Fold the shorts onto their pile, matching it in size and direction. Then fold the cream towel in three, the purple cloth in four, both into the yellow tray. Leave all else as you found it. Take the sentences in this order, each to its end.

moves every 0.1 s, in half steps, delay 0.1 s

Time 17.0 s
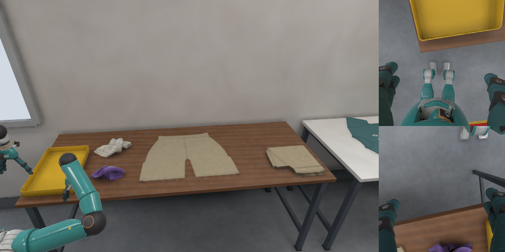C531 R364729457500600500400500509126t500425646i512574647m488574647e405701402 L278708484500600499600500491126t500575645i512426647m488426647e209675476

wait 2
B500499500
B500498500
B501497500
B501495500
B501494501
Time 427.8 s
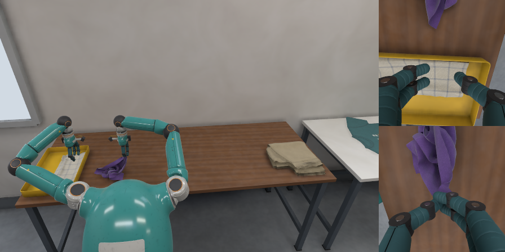C531 R399731547500600500490500599000t500493644i512495643m488504648e472682534 L327726537500600500510500401036t500527645i512474647m488474646e293693475

hold
R500500500
hold
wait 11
L516518512502504489500
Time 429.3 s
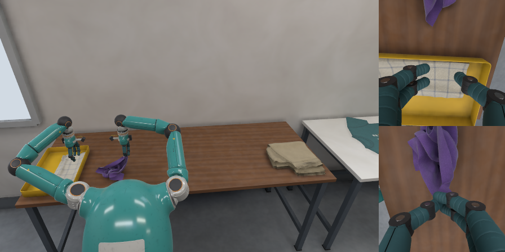C531 R401730547500600500490500599000t500493644i512495643m488504648e474681534 L328727537500600500510500401036t500527645i512474647m488474646e293693475

L531536523506508476500
L536544525506510473500
L536544525504510471500
L536544525506510470500
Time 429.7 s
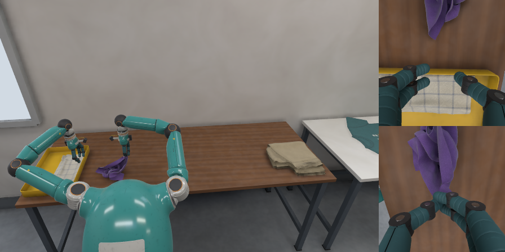C531 R400730547500600500490500599000t500493644i512495643m488504648e474681534 L333733540514599502506502400036t500527645i512474647m488474646e293695475

L536542525506510470500e497506497
L538542524507510471500
L535540524506508473500
L520526513502504483500
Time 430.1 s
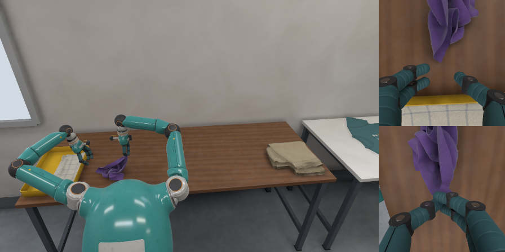C531 R400730547500600500490500599000t500493644i512495643m488504648e474681534 L342742546535594504499505400036t500527645i512474647m488474646e292696475

hold
L500500500501500499500
hold
hold
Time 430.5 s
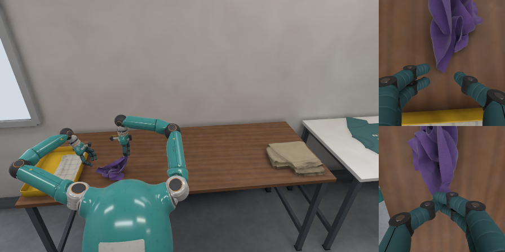C531 R401730547500600500490500599000t500493644i512495643m488504648e474681534 L345745548542590504498506400036t500527645i512474647m488474646e292698476

hold
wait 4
L506512505498500496500
L509526511497498492500
L510532512494496489500
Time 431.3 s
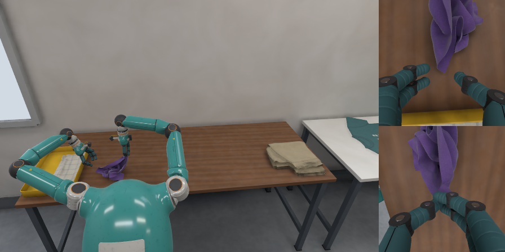C531 R401730547500600500490500599000t500493644i512495643m488504648e474681534 L345746548543590504498506400036t500527645i512474647m488474646e292698476

L512530511494496489500
L514528508495498490500
L514528505495498490500
L516528504
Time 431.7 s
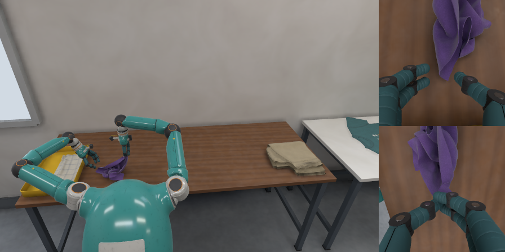C531 R401730547500600500490500599000t500493644i512495643m488504648e474681534 L348753550550586501500501400036t500527645i512474647m488474646e293700479

L517530502
L517530499
L516526501
L510514501
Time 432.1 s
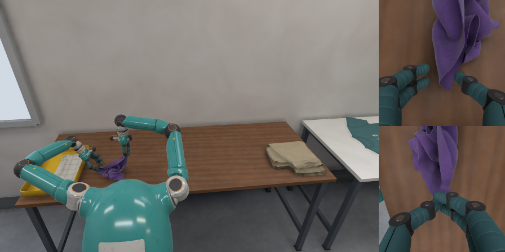C531 R401730547500600500490500599000t500493644i512495643m488504648e474681534 L352759551552585501501500400036t500527645i512474647m488474646e293702481

L504506498
hold
hold
Lt500496500i500504500m500503500
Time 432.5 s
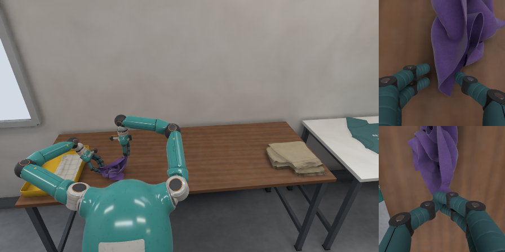C531 R401730547500600500490500599000t500493644i512495643m488504648e474681534 L353761550552585501501500400036t500527645i512474647m488474646e293702482

L501500501t500495500i500505500m500504500
Lt500495500i500505500m500504500
Lt500495500i500505500m500504500
L500498503500498497500t500495500i500505500m500504500
